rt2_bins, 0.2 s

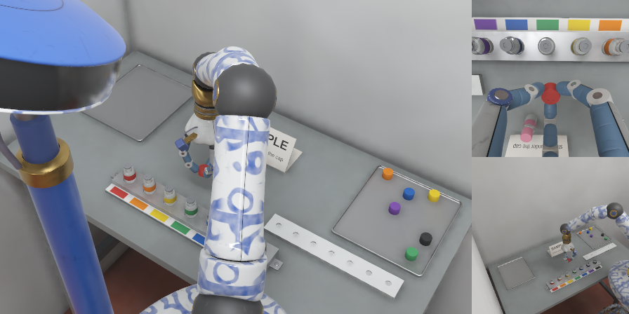R 420 312 110, -17 -1 -98, 50 86 -9, 19, tips 0 -17 146, 15 8 146, -16 9 146. Base. Camera -327 -278 1134, 57 39 -72, 55 -83 0

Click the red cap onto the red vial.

0 116 166 130 128 132 128 247 128 130 127 126 127 126 130 126 126 128 128 128
